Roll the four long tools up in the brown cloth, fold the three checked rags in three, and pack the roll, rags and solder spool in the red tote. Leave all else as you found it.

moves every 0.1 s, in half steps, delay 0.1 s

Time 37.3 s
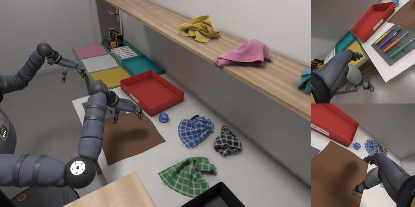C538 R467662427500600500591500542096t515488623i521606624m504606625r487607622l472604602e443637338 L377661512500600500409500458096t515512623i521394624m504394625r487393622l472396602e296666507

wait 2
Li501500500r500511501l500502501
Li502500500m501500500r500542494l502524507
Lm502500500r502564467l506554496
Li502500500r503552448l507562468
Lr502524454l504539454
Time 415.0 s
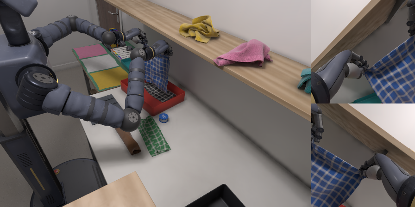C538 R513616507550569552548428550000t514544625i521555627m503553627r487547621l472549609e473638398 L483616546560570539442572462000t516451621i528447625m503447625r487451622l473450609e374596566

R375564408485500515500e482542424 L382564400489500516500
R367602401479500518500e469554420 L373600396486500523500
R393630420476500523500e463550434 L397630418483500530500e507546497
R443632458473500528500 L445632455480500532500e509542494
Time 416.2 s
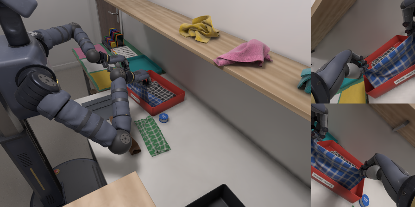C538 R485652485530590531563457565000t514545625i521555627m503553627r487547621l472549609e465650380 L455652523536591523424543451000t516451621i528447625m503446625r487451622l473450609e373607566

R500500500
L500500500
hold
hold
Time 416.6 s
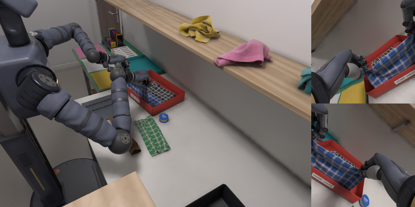C538 R485652485530590531563457565000t514545625i521555627m503553627r487547621l472549609e465650380 L455652523536591523424543451000t516451621i528447625m503446625r487451622l473450609e373607566

hold
R508504509496498503500 L503504506498496502500
R515510517495496505500 L507508513495494505500
R521514525495494505500 L509514517493492507500
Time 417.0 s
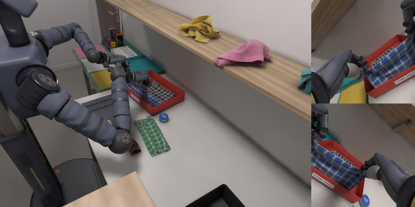C538 R485652486529591530563459566000t514545625i521555627m503553627r487547621l472549609e466650381 L456653524535591523424542450000t516451621i528447625m503447625r487451622l473450609e374607566

R524518528493494505500 L512516520494492509500
R526520528493496505500 L514520520496494509500
R523522526495496507500 L516522521495496507500
R523524524495498505500 L519524523495498505500
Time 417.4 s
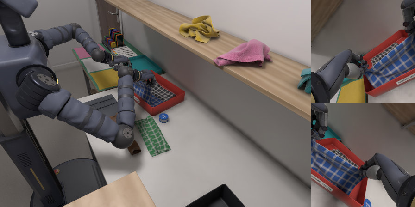C538 R490656492524594526562465570000t514545625i521555627m503553627r487547621l472549609e468648386 L458656528528594521425535444000t516451621i528447625m503447625r487451622l473450609e374608566

R523526524494500503500 L521524525497500505500
R521528523496500503500 L522526522497500505500
R521528523496500503500 L522528520
R522528520497500505500 L522526520498500502500e509500496
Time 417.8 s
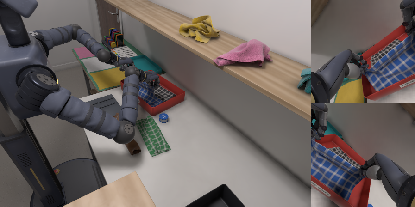C538 R495662497520595523562470572000t514545625i521555627m503553627r487547621l472549609e468648391 L462662533524596518424529442000t516451621i528447625m503447625r487451622l473450609e374609565

R522526520497500505500 L522526520497500505500e509502496
R522528520496500503500 L522526520497500505500e507506497
R522528522496500503500 L520528521497500505500e507506497
R522528520496500503500 L520526521496500503500
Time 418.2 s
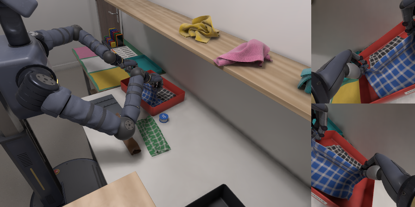C538 R500669502517597520563474573000t514545625i521555627m503553627r487547621l472549609e468647396 L467668537521597516423526442000t516451621i528447625m503447625r487451622l473450609e376610565

R522528520496500503500 L522526520496500503500
R522528520496500503500 L524526518497500505500
R524526520494500503500 L522528518497500505500
R522524518493500505500 L519524517495500505500
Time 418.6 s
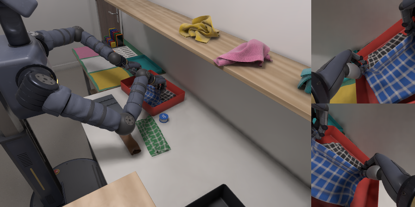C538 R505675507514598517564478574000t514545625i521555627m503553627r487547621l472549609e467647402 L472674542517598513422522441000t516451621i528447625m503447625r487451622l473450609e378612564

R517520515493500507500 L517520515493500507500
R514516510495500505500 L514514510495500507500
R509510506494500503500 L509508506497500505500
R505504503 L505504503
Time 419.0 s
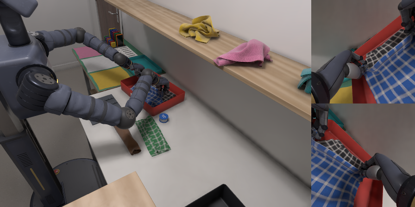C538 R509680510510599512564485575000t514545625i521555627m503553627r487547621l472549609e467644408 L476679545512599509421515440000t516451621i528447625m503446625r487451622l473450609e381613562

hold
hold
hold
hold
hold
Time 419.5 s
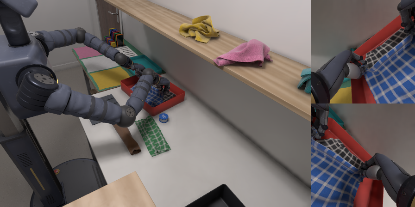C538 R509681510509599510565486575000t514545625i521555627m503553627r487547621l472549609e467644409 L477680545512599508421514440000t516451621i528447625m503446625r487451622l473450609e382613562

R500500498 L498498498
hold
L500498500
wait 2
R498502500497500505500 L500502498497500505500
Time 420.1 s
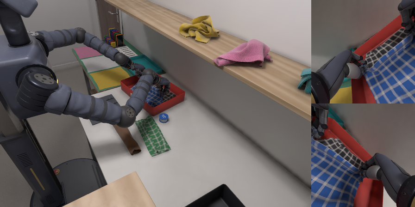C538 R509681510509599510565486575000t514545625i521555627m503553627r487547621l472549609e467644409 L476680545512599508421514440000t516451621i528447625m503446625r487451622l473450609e381613562

R498502498495500507500 L498502498495500507500
R498502498493500507500 L497502496494500509500
R495504497489500508500 L495504497492500510500e510488498
R495504497489500508500 L495504497492500510500
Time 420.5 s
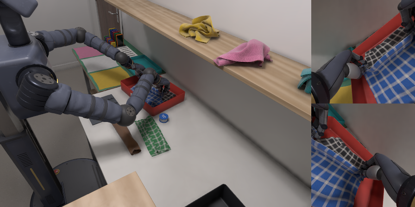C538 R509681510505600507565491575000t514545625i521555627m503553627r487547621l472549609e468643411 L476680545507600505421508440000t516451621i528447625m503446625r487451622l473450609e382613562

R495504495489500508500 L495504497492500512500
R493502495489500508500 L495504495492500512500
R493502495489500508500 L493502495492500512500
R493502495489500508500 L493502495492500510500
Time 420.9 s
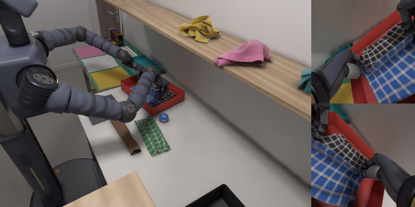C538 R507682509499600499565502576000t514545625i521555627m503553627r487547621l472549609e468640414 L474681543499600499420498439000t516450620i528447625m503446625r487451622l473450609e384611562

R493502495490500510500 L493502495494500509500
R491500496490500510500 L491502494494500511500
R491500494491500508500 L493502493492500512500
R493502493491500508500 L493502493492500510500
